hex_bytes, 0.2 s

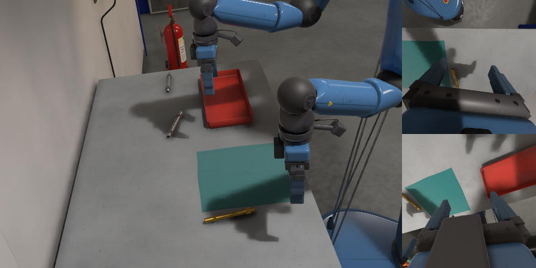R -41 643 1190, 0 100 0, 11 0 99, 94. L 136 701 795, 0 100 0, -11 0 -99, 94. Base. Camera 847, -6 57 82, 99 11 0

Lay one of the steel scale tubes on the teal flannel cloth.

80080080080080080000080080080080080080000099D80D891
